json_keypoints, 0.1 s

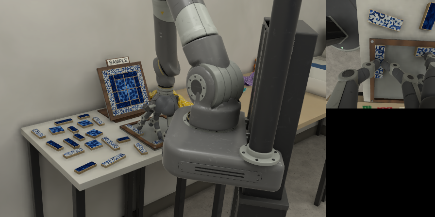R 237 -343 838, 0 0 -100, 77 -64 0, 2, tips 0 -14 176, 30 107 170, 0 11 178, -30 107 170. Base. Camera 52 917 1482, 14 -91 -39, -98 -17 6
{"arm": {"points": [237.7, -342.6, 957.6, 228.9, -336.0, 837.6, 245.8, -350.0, 837.6], "thumb": [0.0, -13.9, 175.9], "index": [30.3, 107.2, 170.1], "middle": [0.0, 11.4, 178.3], "ring": [-30.3, 107.2, 170.1]}, "base": [0.0, 0.0, 0.000]}

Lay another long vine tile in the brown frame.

{"arm": {"points": [237.6, -341.9, 957.2, 229.1, -335.2, 837.2, 245.6, -348.9, 837.2], "thumb": [0.0, -15.9, 175.4], "index": [30.3, 118.7, 162.1], "middle": [0.0, 12.9, 177.3], "ring": [-30.3, 118.7, 162.1]}}
